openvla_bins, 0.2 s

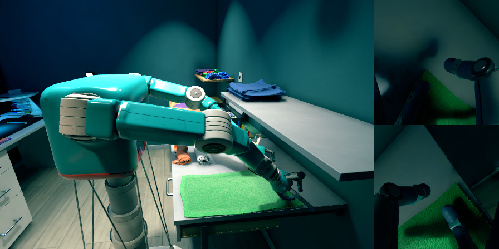R 415 263 743, 77 59 26, -63 77 13, 23, tips 0 -19 122, 96 0 109, 0 18 122, -96 0 109. L 404 188 955, 77 58 26, 64 -71 -29, 27, tips 0 20 123, 95 0 109, 0 -20 123, -96 0 109. Base. Camera 1298, -3 -94 -33

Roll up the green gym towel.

126 113 123 128 129 124 54 128 128 128 128 128 128 128 128 128 128 128 128 126 113 123 128 129 125 54 128 128 128 128 128 128 128 128 128 128 128 128 128 128 128
